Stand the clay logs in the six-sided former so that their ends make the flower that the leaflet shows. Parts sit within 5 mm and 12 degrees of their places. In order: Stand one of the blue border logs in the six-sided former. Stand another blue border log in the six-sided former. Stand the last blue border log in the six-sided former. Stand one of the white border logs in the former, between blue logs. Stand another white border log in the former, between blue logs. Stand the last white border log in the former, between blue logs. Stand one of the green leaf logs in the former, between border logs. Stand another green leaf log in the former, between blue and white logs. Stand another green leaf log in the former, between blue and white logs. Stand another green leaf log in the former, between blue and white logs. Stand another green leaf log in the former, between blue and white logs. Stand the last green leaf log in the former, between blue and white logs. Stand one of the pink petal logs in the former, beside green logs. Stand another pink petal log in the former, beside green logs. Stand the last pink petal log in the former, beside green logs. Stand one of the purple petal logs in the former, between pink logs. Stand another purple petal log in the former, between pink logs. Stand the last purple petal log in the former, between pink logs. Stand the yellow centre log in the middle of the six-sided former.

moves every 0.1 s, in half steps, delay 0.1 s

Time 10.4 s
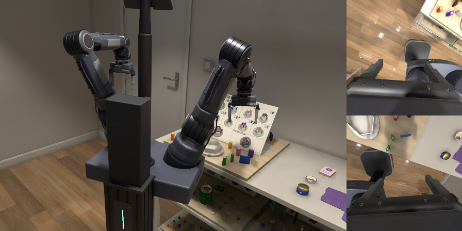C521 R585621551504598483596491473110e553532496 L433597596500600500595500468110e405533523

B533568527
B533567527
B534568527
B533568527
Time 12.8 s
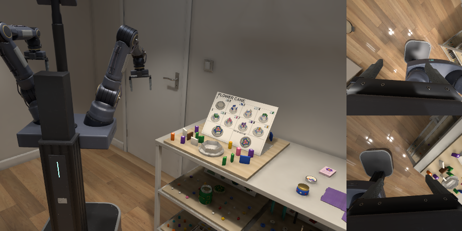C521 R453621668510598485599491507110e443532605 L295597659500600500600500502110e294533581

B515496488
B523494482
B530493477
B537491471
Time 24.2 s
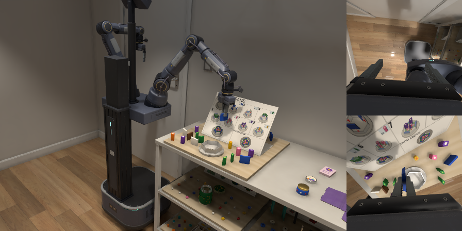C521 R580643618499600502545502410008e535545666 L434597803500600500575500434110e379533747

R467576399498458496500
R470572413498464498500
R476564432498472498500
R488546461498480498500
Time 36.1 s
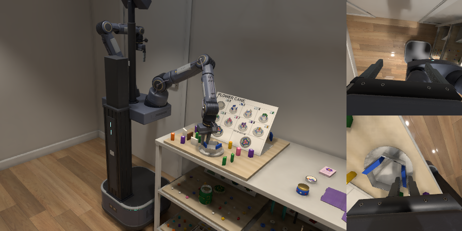C521 R552676598495598517405500468020e549568650 L434597803500600500575500434110e379533747

R497440512493456491500
R496456519491436489500
R496466523487424487500
R496470523485422490500
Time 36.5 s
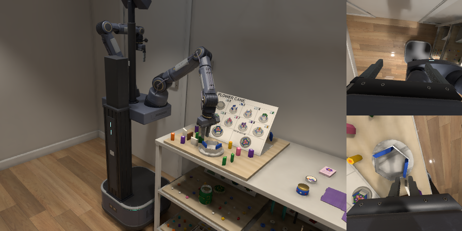C521 R552665601497600509423503437020e542555656 L434597803500600501575500434110e379533747

R494468523483420492500
R494470521483420494500
R496470521483420496500
R496470523482418500500
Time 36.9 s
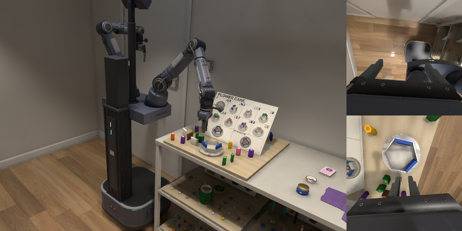C521 R551660605501600498463498407020e534547660 L434597803500600501575500434110e379533747

R496468523480420502500
R496468523480422504500
R496468521479422506500
R494470521479422508500
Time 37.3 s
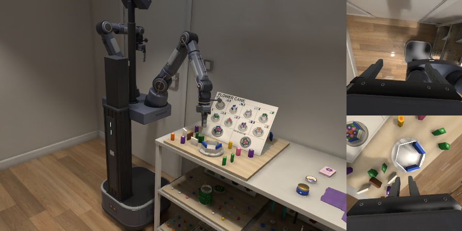C521 R551653610506599484528483405020e520536665 L433597803500600500575500434110e379533747

R494470523477422511500
R496470521477424513500
R496468521475424515500
R496468521474424519500
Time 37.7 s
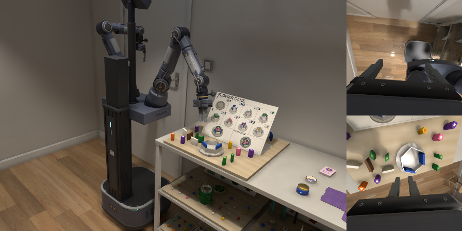C521 R550647614510596472575474439020e506531667 L433597803500600500575500434110e379533747

R496468523474426521500
R496470523474428523500
R494470521472428523500
R496470519473430525500
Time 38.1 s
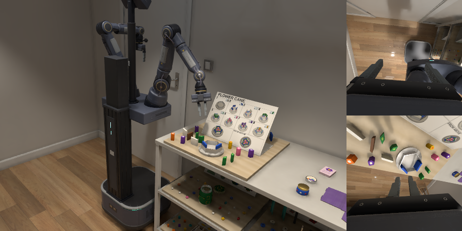C521 R550640619514591461598481492020e494529667 L433597803500600500575500434110e379533747

R498472516474440523500
R500478514480456518500
R499488508489476511500
R498496502496492504500
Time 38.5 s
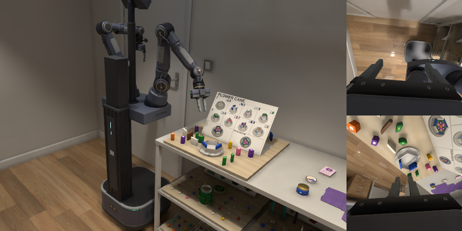C521 R549635622518586453595497530020e488528668 L433597803500600500575500434110e379533747

hold
hold
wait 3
R500502498
hold
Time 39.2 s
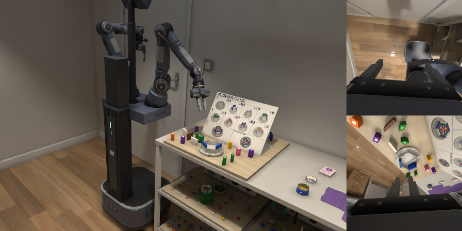C521 R549635622518586452594499533020e487528668 L433597803500600500575500434110e379533747

hold
hold
B501500500
B509499500
B523498499
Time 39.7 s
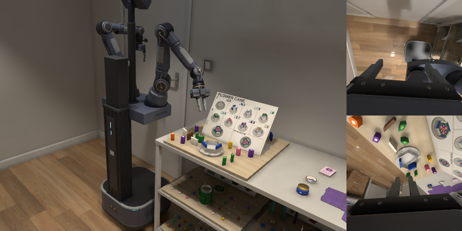C521 R549635622518586452594499533020e488528668 L433597803500600500575500434110e380533747

B539496498
B551495497
B557495497
B554496498
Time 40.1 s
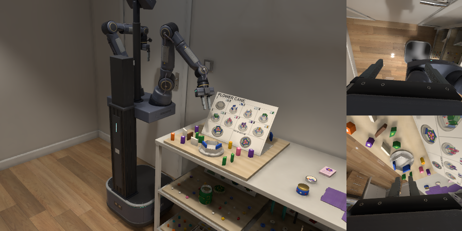C521 R561635633517586452594499533020e502528681 L447597815500600500574500433110e395532762

B545496498
B533497499
B516498499
hold
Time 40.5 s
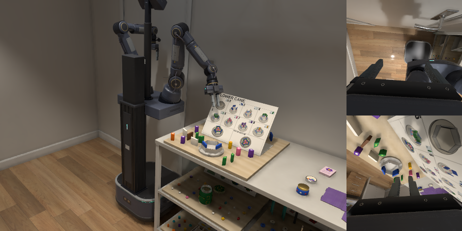C521 R574635645517586452595500532020e513528691 L461597828500600500574500433110e405533771

hold
hold
hold
hold
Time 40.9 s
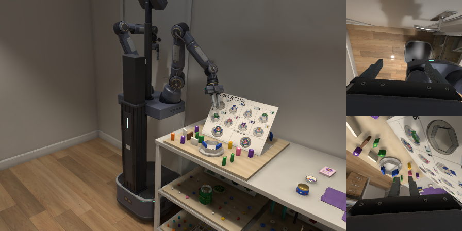C521 R573635644517586452595499532020e512528691 L460597826500600501574500433110e405533771

hold
hold
R531480507502502498512
R568458513502506498500
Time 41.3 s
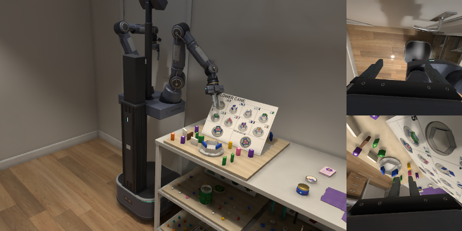C521 R574635644517586452595499532020e513528691 L460597827500600500574500433110e405533771

R597440517504508496500
R607434518504508496500
R615432521504508496500
R619438523504508498500
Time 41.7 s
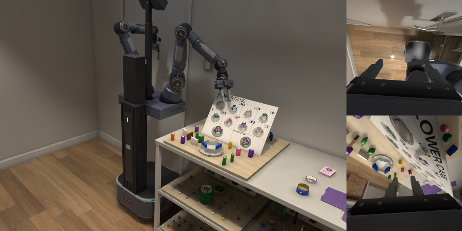C521 R591624647517587453596496528032e518529689 L460597827500600500574500433110e405533771

R622456527506504497500
R626476528506502499500
R626504528506498503500
R621530525506496503500
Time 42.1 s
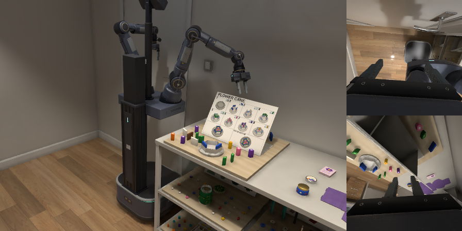C521 R617615653516588456597494524032e537532690 L460597827500600500574500433110e405533771

R612562510506494503500
R596584493504494504500
R582600479504496504500
R571604472504496502500
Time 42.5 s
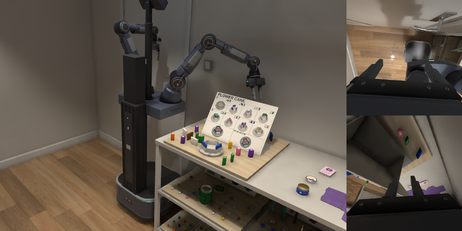C521 R641627655513591460596497527032e562545694 L460597827500600500574500433110e405533771

R567608468504496502500
R569610468504494502500
R567608468504494502500
R565606471504496502500
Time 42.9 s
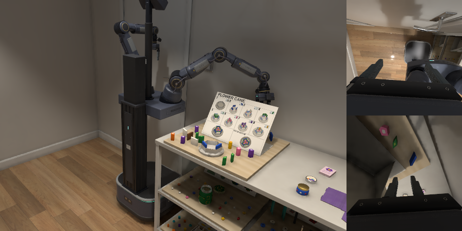C521 R658652649512593465595499530032e583571689 L460597827500600500574500433110e405533771

R550594476504498502500
R534576480502498500500
R515542488
hold
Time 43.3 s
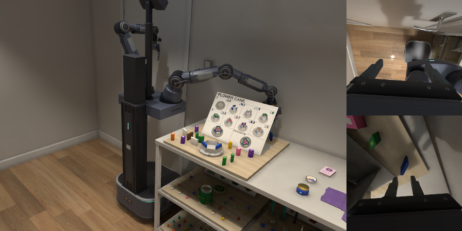C521 R668670645510594468595500531032e590590686 L460597827500600500574500433110e405533771

hold
R498496498500500500500
hold
R498498498
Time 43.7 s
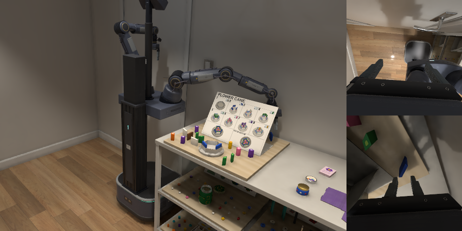C521 R668672645511594467595500532032e590592686 L460597827500600500574500433110e405533771

R498500498
R496516498500502500500
R496534496500504500500
R496538498
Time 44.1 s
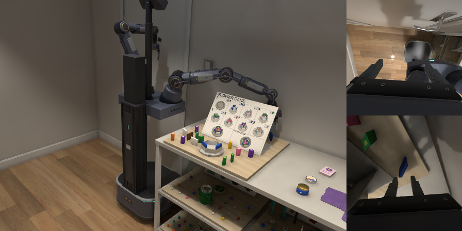C521 R668674645510594468595500531032e591596685 L460597827500600500574500433110e405533771

R498532498
R498516500
hold
hold
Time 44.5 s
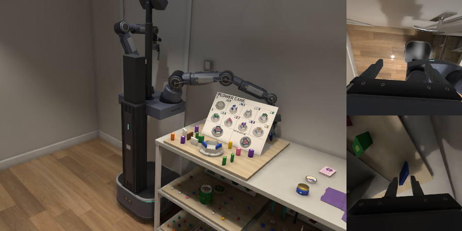C521 R668680644510594467595500530032e591599685 L460597827500600500574500433110e405533771

hold
hold
R496496500
hold
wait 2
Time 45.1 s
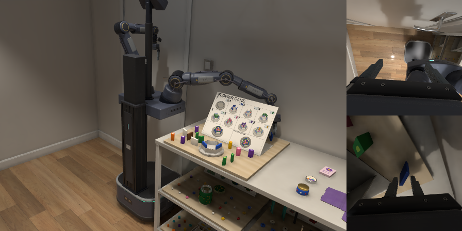C521 R668680644510594467595500530032e591598685 L460597827500600500574500433110e405533771

R498496500500500500475
hold
hold
hold
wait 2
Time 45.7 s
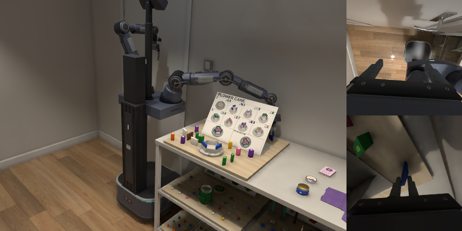C521 R668680644510594467595500530009e591598685 L460597827500600500574500433110e405533771

hold
R498498500500500498497
R498480500
R498446500
R494412501500502500500
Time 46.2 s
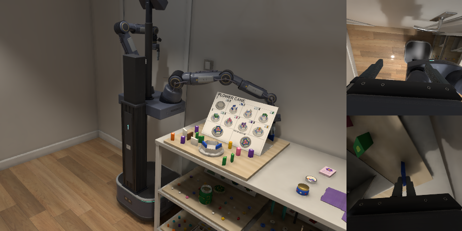C521 R668677644511594467595500530008e591594686 L460597827500600500574500433110e405533771

R490396501502504500500
R474390505504514502500
R451386513508528501500
R432382520512540501500
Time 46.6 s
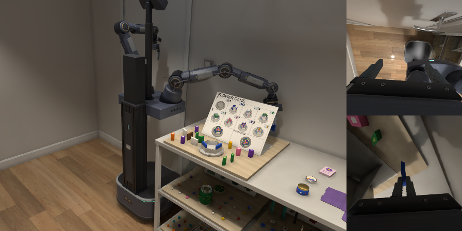C521 R666659645509594468597499526008e588584686 L460597827500600500574500433110e405533771

R424380521512544501500
R424386519510544503500
R424382521508546503500
R422382519509546505500
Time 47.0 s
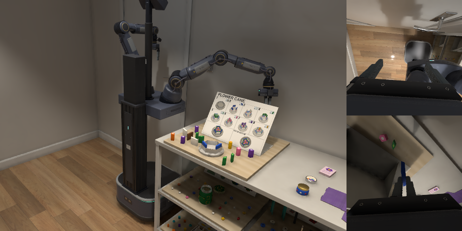C521 R650632649499597475600499492008e575560688 L460597827500600500574500433110e405533771

R422386519509546505500
R412398504507552505500
R398422483507560505500
R389458460507564505500
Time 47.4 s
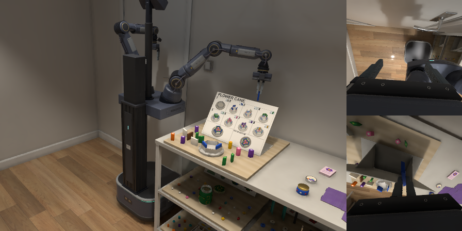C521 R635612652490598481593502463008e567551689 L460597827500600500574500433110e405533771

R384494438504566504500
R390530430500564504500
R396556433500558504500
R405574440498554504500
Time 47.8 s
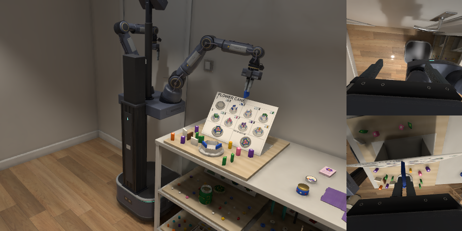C521 R610611639480598491563506422008e556543685 L460597827500600500574500433110e405533771

R412584447498550504500
R414590449497546506500
R416590451497544506500
R416590451495544507500
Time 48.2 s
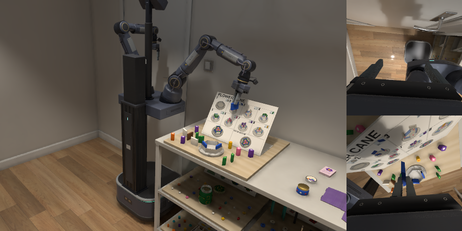C521 R592630628475597498532506405008e557545681 L460597827500600500574500433110e405533771

R414592449495546507500
R418590451495544507500
R416590451495544507500
R425584456495540507500
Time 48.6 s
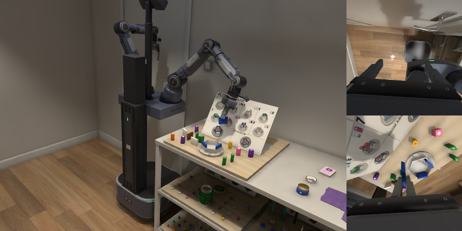C521 R575649617471595504499504400008e562554673 L460597827500600500574500433110e405533771

R440574466495532507500
R466550480496518504500
R485522494
R496504500498502500500
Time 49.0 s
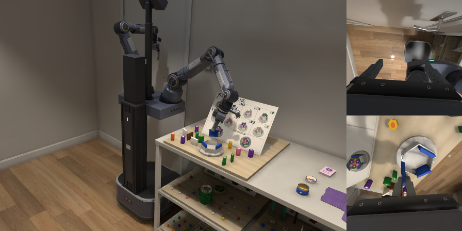C521 R564662611468594508480501402008e565561668 L460597827500600500574500433110e405533771

hold
hold
R500516498
R500536498
